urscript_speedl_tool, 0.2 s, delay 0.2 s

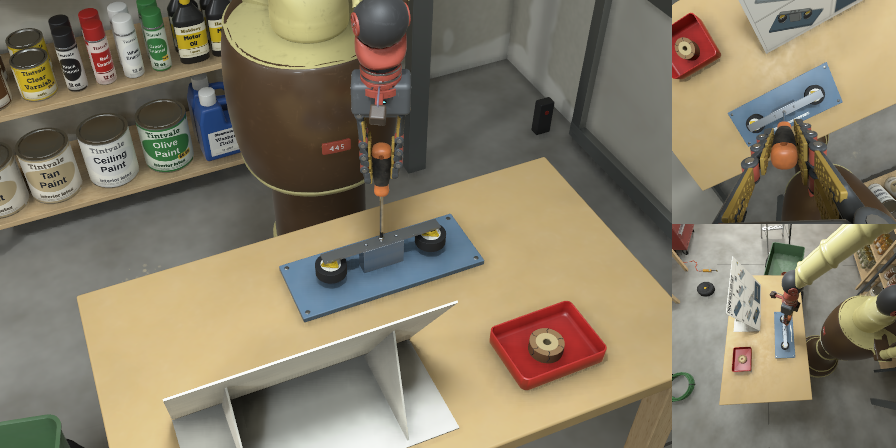R 41 918 1076, 0 100 -1, -100 0 5, 30. Base. Camera 1166, -3 70 72, 100 4 0

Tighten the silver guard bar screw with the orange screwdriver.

speedl(in_tool([0.004, 0.000, 0.001, 0.01, -0.02, 2.03]), a=5)
rq_move(215)
set_base([0.000, 0.000, 0.00])
